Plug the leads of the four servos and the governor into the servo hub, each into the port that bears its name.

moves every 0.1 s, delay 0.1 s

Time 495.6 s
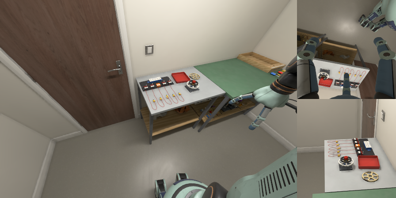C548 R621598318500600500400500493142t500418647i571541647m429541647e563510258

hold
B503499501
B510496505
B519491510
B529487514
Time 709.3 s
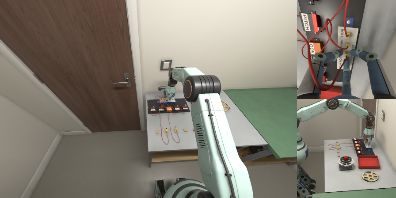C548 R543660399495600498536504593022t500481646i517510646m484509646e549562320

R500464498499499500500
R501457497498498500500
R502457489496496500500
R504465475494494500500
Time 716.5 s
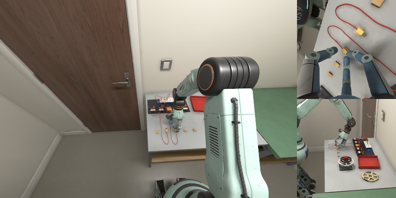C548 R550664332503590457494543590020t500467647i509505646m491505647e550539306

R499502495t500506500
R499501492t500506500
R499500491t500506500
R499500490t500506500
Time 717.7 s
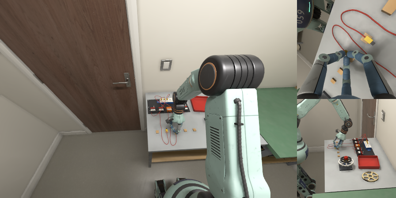C548 R549666326503590457494543590005t500488647i508505646m492505647e550537303

Rt500499501
Rt500485500i508506499m492506499
Rt500485500i508506499m492506499
Rt500484501i508505501m493505501
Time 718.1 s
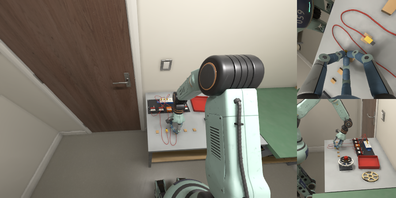C548 R549666326503590457494543590008t500486646i510505646m490505646e550537304

Rt500479501i504502501
Rt500479500
Rt500482499
Rm499500500
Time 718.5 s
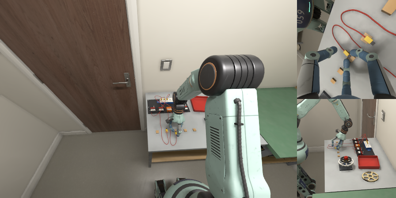C548 R549666326503590457494543590036t500461647i517510646m484510647e550537303

Rt500496500
hold
hold
R500500496505503500500
R499500493511506499500
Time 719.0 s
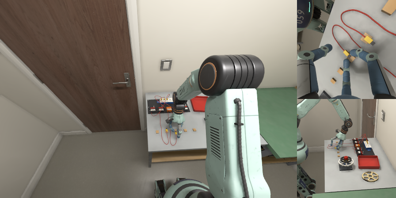C548 R549666326503590457494543590042t500451647i517509646m483509646e550537303

R499501492512507499500m500500501
R499501492512507500500
R500500493512506500500i500500501m501500500
R500500493512506500500
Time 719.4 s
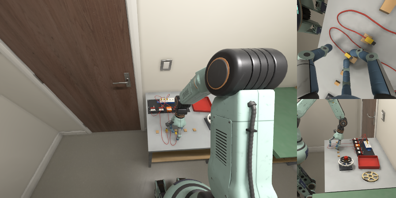C548 R549666323500596473504527596042t500451647i517509646m483509647e550530297

R500502494507504500500
R500503496
R500503499
R500502500
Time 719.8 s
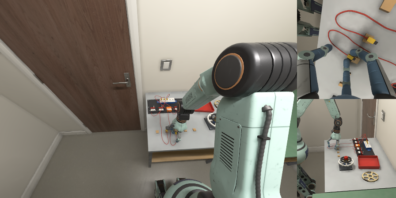C548 R549667321499599484510516598042t500451647i517510647m484509647e551527293

hold
hold
hold
Ri493496500m506496500
hold
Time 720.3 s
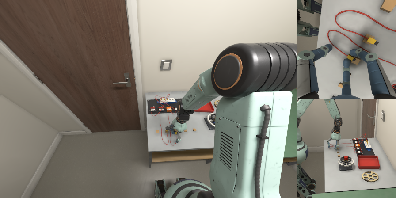C548 R549667321499599484509516598042t500451647i517509647m484509647e551527293

Rm505497500
Rm503499499
Ri495498498m505499499
Ri494498497m507498498
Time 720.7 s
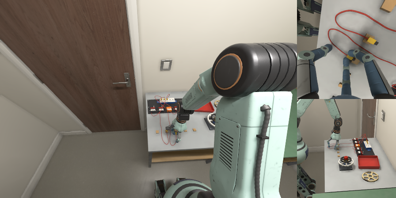C548 R549667321499599484509516598035t500451647i512506648m488506647e551527293

Ri492498496m509498497
Ri491499495m510498496
Ri490499494m511498495
Ri490500494m511499494
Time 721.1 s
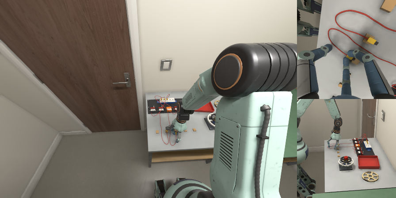C548 R549667321499599484509516598033t500451647i511505647m489506648e551527293

hold
hold
R499500498
R499499496
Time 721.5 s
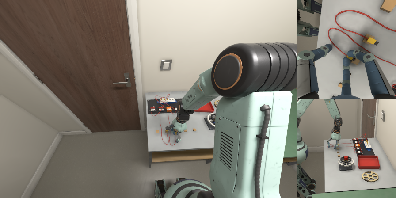C548 R549667321499599484509516598033t500451647i511505645m489506647e551527293

R500498495
R500498494
R499499493
R499500493
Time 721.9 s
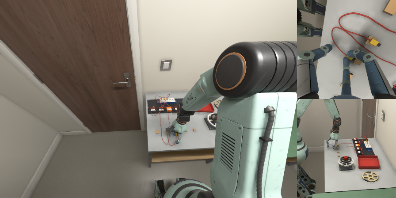C548 R549667318499599484509516598033t500451647i511505645m489506647e551526292

R501500500500498500500
R503499509500496500500
R503500513500495500500
R503501512500495500500
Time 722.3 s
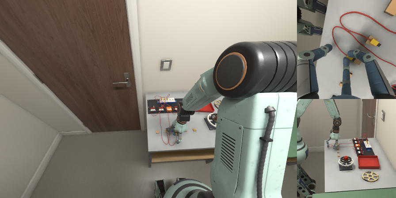C548 R549666320499599484505516599033t500451647i511505645m489506647e551526292

R502501508
R500501503
hold
hold
hold
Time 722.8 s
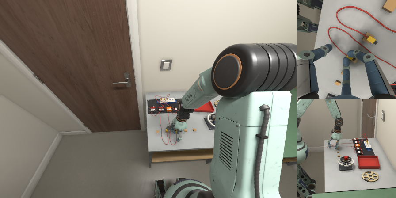C548 R550667323500599484502516599033t500451647i511505645m489506647e551527293

Ri508505499m495503500
Rm492505500
Ri508505498m491505499
Ri504502501m495503500
Ri499500502m501500500
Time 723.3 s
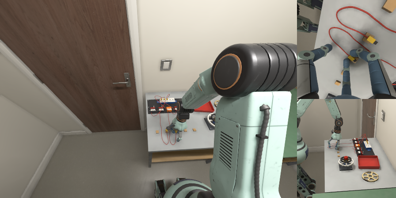C548 R550667322500599484502516599043t500451647i518510644m483509646e551527293

Ri497498503m503498501
Ri496498502
Rm502499500
hold
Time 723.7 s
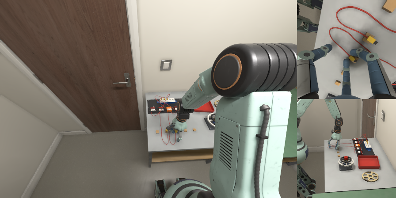C548 R550667322500599484502516599042t500451647i517509647m484509647e551527293

hold
R500499500495498500500t500505500i495497500m504498500
R500497501490497500500
R500497502488497500500t500505500i495497500m504498500
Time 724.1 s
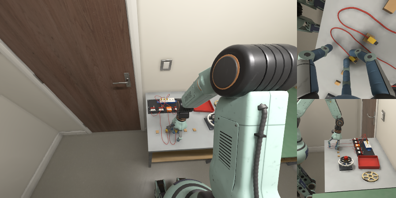C548 R550667322500598479500521598036t500454647i514507647m486508647e551528294

R500497502488497500500t500505500i496498500m504497500
R500497501487496500500t500505500m504498500
R500497501488496500500t500505500
R500498504493498499500t500505500
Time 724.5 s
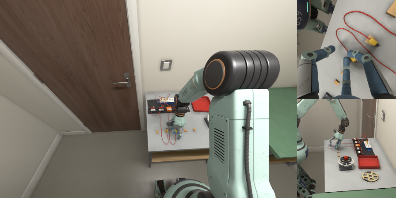C548 R550665322502592461495539592025t500460647i509505647m490505647e550533300

R500499506t500505500
R500499507t500505500
R500499508t500505500
R500499508t500505500
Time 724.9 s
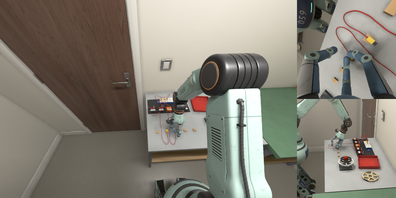C548 R550664325503590458495543590020t500466647i509505647m491505647e550535302

R500498508t500505500
R500498507t500505500
R500499507t500505500
R500499508t500505500
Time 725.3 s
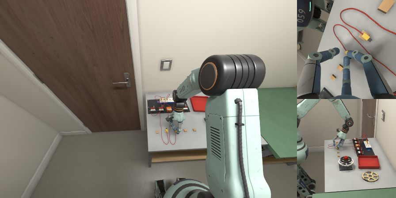C548 R550664328503590458495543590016t500472647i509505647m492505647e550536303

R500499507t500505500
R500502504t500505500
R500505500t500505500
R500506498t500505500
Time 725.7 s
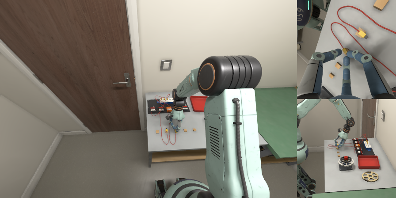C548 R550664331503590458495543590012t500478647i509505647m492505647e550537304

R500505498t500505500
R500502496t500505500
R499500494t500505500
R499500493t500505500
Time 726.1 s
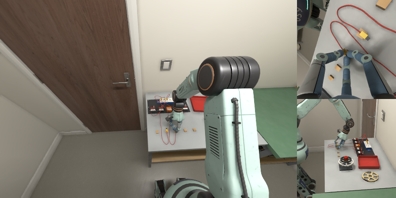C548 R550666329503590458495543590008t500484647i509505647m492505647e550538305

R499500493t500502499i498499498m502499499
R499500493t500505497i493496495m507496496
R499500493t500502500i500501500m499500500
Ri502501501m498501501
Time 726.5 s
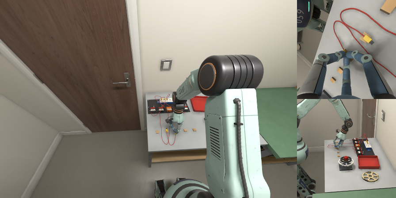C548 R549666326503591458495542590001t500489645i507503645m494503645e549537304

hold
hold
hold
Rt500498500i502501500m498502500
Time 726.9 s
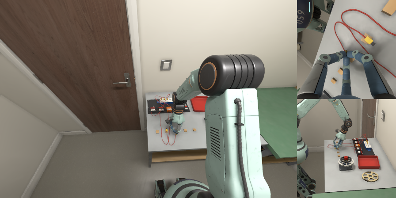C548 R549666326503591458495543590004t500490647i509505646m491505646e549536303

Rt500487499i508505500m492505500
Rt500486499
Rt500484500m490506500
Rt500479502m489507501
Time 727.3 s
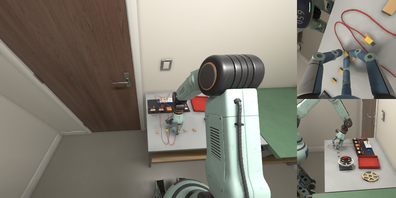C548 R549665326503591458495543590021t500478646i515508646m486508646e549536303

Rt500478501m490506502
Rt500482500m499501501
Rm504497500
Rm506496499
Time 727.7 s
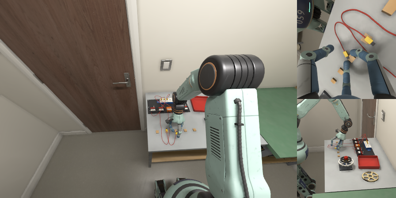C548 R549666326503591458495543590045t500454647i517509646m478513647e549536303

hold
Rm504498500
Rm506497499
Rm508497499
R499501499501501500500m510497498
R499501497504506500500m511497496
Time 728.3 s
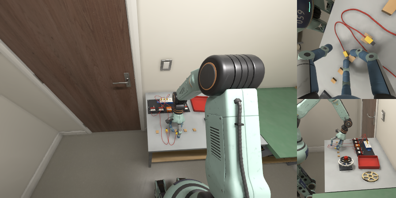C548 R549665326503591458495542590043t500452647i517509646m482509648e549536303

R499501495507512500500m512498495
R499501493508514499500m512499494
R498501492509514499500m511500494
R498501494509514499500m501500498
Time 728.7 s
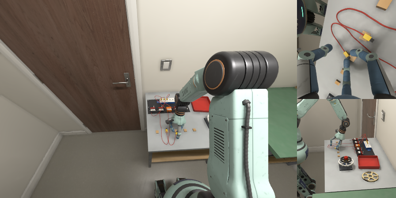C548 R549666324499594466508534594039t500452647i517509646m489509645e551533299

R500501495509515499500m493501503
R501500495509515498500m491501504
R500500494508513498500m490501505
R500502495505508499500m495500502
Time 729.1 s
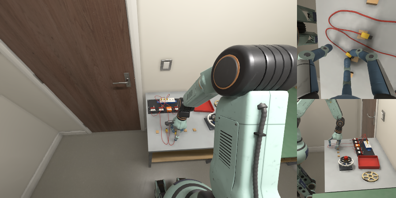C548 R549666322495598480530520593040t500452647i517509646m487509645e552528294

R500503497m498500500
R500503498m501500499
R500502499
R500501500
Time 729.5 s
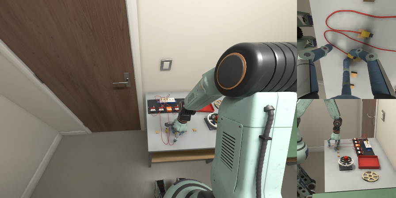C548 R549667321495599485537516592042t500452647i517509646m483509647e552526292

hold
hold
Ri494496500m507496500
hold
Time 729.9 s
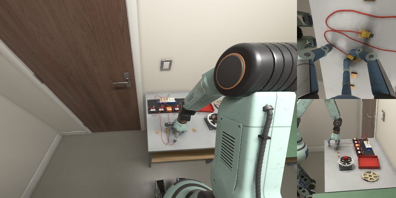C548 R549667321495599485537516592042t500452647i517509646m483509646e552527293

hold
Ri497499500
Ri495499499m504499499
Ri493498499m505499499
